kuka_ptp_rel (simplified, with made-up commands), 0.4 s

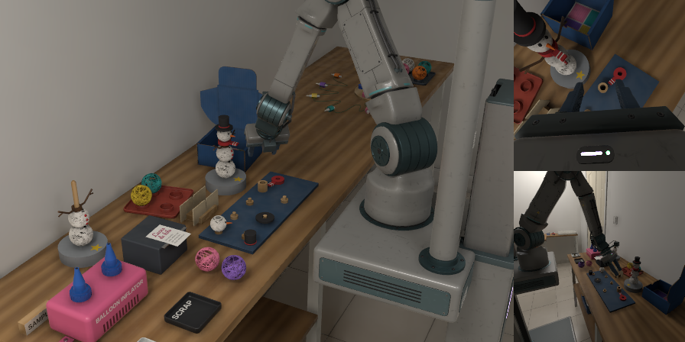R joints 38 34 27 132 63 -37 144, 499 -200 145, 39 -47 -79, -78 -63 -1, 54. Torso joints 588. Base. Camera -260 1284 952, 41 -79 -46, -89 -46 -1

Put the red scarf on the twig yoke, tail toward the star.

PTP_REL {A1 3.23, A2 11.18, A3 -3.20, A4 -6.15, A5 -2.91, A6 -5.17, A7 6.22}
